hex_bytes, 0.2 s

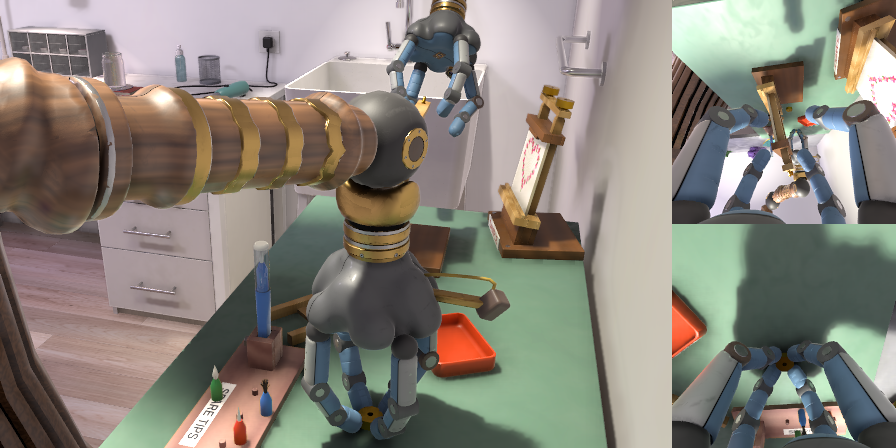R 39 444 564, 0 100 0, -91 0 -42, 20, tips 0 -19 178, 20 0 178, 0 21 178, -19 0 179. L 152 268 1087, -20 76 -62, 87 42 24, 76, tips 0 53 179, 42 0 179, 0 -42 179, -42 0 179. Camera 1283, 0 39 92, 100 -1 0

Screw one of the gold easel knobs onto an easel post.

800800800800800800F8F8008008008008008008008008008008008008A191195E83877D783BAE80079C80079C800801800865801868800801
